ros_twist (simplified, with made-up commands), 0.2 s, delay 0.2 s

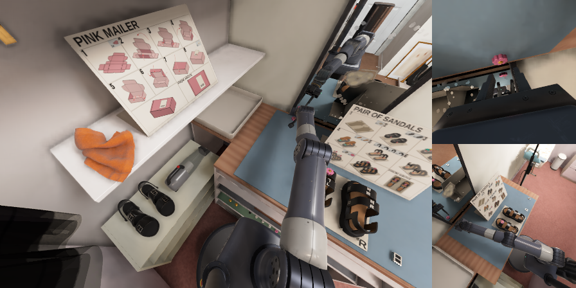R 903 175 53, 74 12 -66, -15 99 0, 43. Base. Camera 2 196 707, 48 34 -81, 58 -82 0

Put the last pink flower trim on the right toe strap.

twist: {linear: {x: 0.002, y: 0.000, z: -0.048}, angular: {x: 0.00, y: 0.00, z: 0.00}}
gripper: {position: 0.043}
cmd_vel: {linear: {x: 0.000, y: 0.000}, angular: {z: 0.00}}
